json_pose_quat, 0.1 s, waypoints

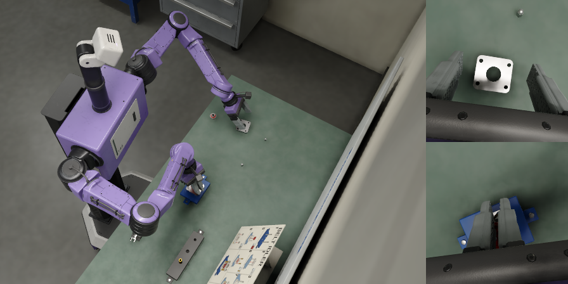R 430 -12 79, 42 -17 -89, -38 -92 0, 11. L 482 391 71, 58 3 -82, 6 -100 0, 85. Base. Camera 706 -690 1775, -16 47 -87, 92 38 4
{"right": {"position": [0.430, -0.012, 0.079], "rotation": [0.046, 0.954, -0.189, 0.230], "gripper": 0.011}, "left": {"position": [0.482, 0.391, 0.071], "rotation": [0.007, -0.953, -0.028, -0.302], "gripper": 0.085}, "base": [0.000, 0.000, 0.000]}

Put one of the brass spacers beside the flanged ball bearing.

{"right": {"position": [0.430, -0.011, 0.079], "rotation": [0.045, 0.955, -0.181, 0.229], "gripper": 0.021}, "left": {"position": [0.482, 0.390, 0.072]}, "base": [0.000, 0.000, 0.001]}
